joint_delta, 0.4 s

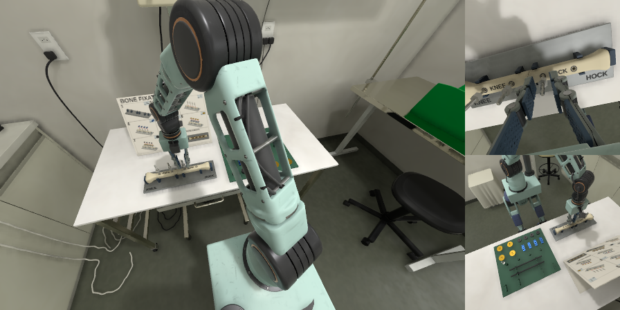R joints -19 31 9 104 -4 45 31, 463 226 856, 0 3 -100, 0 -100 -3, 26. Torso joints 289. Base. Camera -5 115 1421, 62 -16 -76, -26 -97 0

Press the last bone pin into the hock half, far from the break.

R521433505479514587474503
